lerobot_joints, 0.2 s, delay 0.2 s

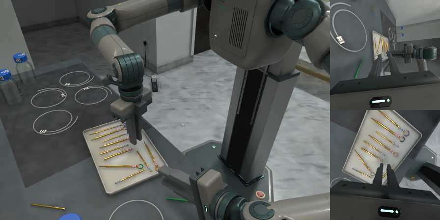R joints 80 7 -91 96 -101 88 -25, 536 77 854, 0 0 -100, -92 -40 0, 14. L joints 26 71 -41 101 142 -51 4, 544 300 915, 24 -91 -34, 9 -33 94, 24. Torso joints 690. Base. Camera 736 648 1425, -38 -70 -61, -88 48 0
{"right_j1.pos": 79.7, "right_j2.pos": 7.3, "right_j3.pos": -91.1, "right_j4.pos": 96.0, "right_j5.pos": -100.8, "right_j6.pos": 88.3, "right_j7.pos": -24.8, "right_grip.pos": 11, "left_j1.pos": 26.2, "left_j2.pos": 70.7, "left_j3.pos": -41.2, "left_j4.pos": 101.1, "left_j5.pos": 142.3, "left_j6.pos": -50.7, "left_j7.pos": 3.8, "left_grip.pos": 19, "t1.pos": 690.5, "forward.pos": 0.0, "left.pos": 0.0, "turn_left.pos": 0.0}

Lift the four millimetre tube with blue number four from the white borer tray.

{"right_j1.pos": 81.9, "right_j2.pos": 16.3, "right_j3.pos": -93.2, "right_j4.pos": 98.8, "right_j5.pos": -98.7, "right_j6.pos": 85.7, "right_j7.pos": -70.8, "right_grip.pos": 11, "left_j1.pos": 26.2, "left_j2.pos": 70.8, "left_j3.pos": -41.2, "left_j4.pos": 101.1, "left_j5.pos": 142.3, "left_j6.pos": -50.8, "left_j7.pos": 3.8, "left_grip.pos": 19, "t1.pos": 690.5, "forward.pos": 0.0, "left.pos": 0.1, "turn_left.pos": 0.0}
